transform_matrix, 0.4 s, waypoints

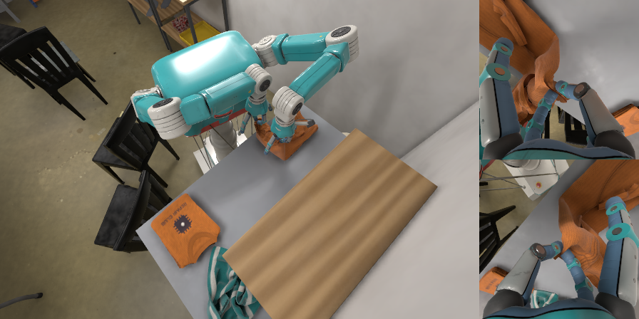R 290 76 201, 1 -1 -100, 97 24 0, 0, tips 0 -1 122, 76 0 122, 0 12 121, -76 0 122. L 413 109 202, 1 0 -100, 97 25 1, 1, tips 0 3 123, 75 0 122, 0 -11 122, -76 0 122. Base. Camera 740 -183 949, -40 15 -90, 47 88 -7
right matrix: -0.237 0.971 0.007 0.290 0.971 0.237 -0.015 0.076 -0.016 0.003 -1.000 0.201; gripper: 0.000; thumb: 0.000 -0.001 0.122; index: 0.076 0.000 0.122; middle: 0.000 0.012 0.121; ring: -0.076 0.000 0.122
left matrix: -0.247 0.969 0.007 0.413 0.969 0.247 -0.004 0.109 -0.005 0.006 -1.000 0.202; gripper: 0.001; thumb: 0.000 0.003 0.123; index: 0.075 0.000 0.122; middle: 0.000 -0.011 0.122; ring: -0.076 0.000 0.122
base: 0.000 0.000 0.000

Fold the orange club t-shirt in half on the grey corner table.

right matrix: -0.232 0.973 0.009 0.278 0.973 0.232 -0.013 0.120 -0.014 0.005 -1.000 0.206; gripper: 0.001; thumb: 0.000 0.026 0.098; index: 0.077 0.000 0.122; middle: 0.000 -0.024 0.090; ring: -0.077 0.000 0.121
left matrix: -0.241 0.971 0.006 0.401 0.971 0.241 -0.003 0.152 -0.004 0.006 -1.000 0.207; gripper: 0.000; thumb: 0.000 -0.025 0.098; middle: 0.000 0.025 0.088; ring: -0.075 0.000 0.122
base: 0.000 0.000 -0.001
